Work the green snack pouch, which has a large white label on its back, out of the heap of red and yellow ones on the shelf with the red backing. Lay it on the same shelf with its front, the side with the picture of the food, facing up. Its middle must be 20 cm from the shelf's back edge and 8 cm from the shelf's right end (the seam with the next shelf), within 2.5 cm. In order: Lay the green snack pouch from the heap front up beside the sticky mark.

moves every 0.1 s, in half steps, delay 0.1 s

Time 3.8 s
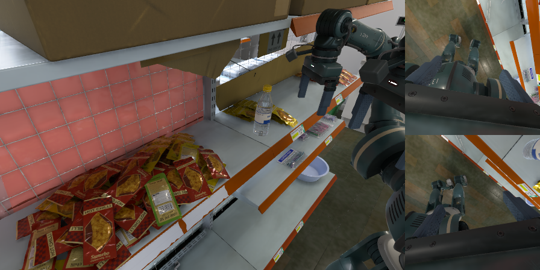C534 R576578399500600500492500600110e640549430 L574563330500600501491499600110e608535268

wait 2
R499500496497502502500
R498502487492502503500
R495502479488504504500e506502501
R493502470482506506500e509500499
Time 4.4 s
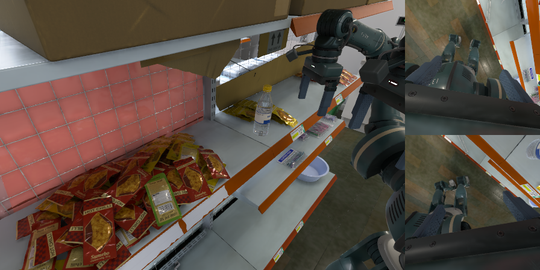C534 R576578397499600497493503600110e640549430 L574563330500600501491499600110e608535268

R491498460477510509500e513502501
R489496451471512511500e514506502
R489492444465514510500e515508504
R489486439458516510500e518508504
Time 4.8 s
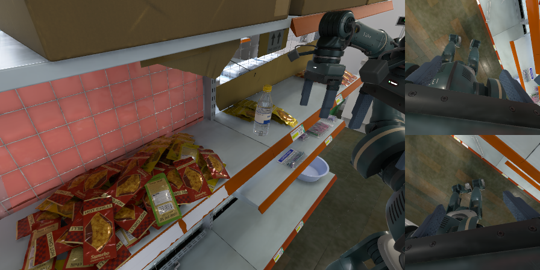C534 R574578388491597479500521598110e642550430 L574563330500600501491499600110e608535268

R487476433453520509500e521508505
R486468429447524508500e521510505
R484456426442528505500e522512504
R482442430436532504500e523514505
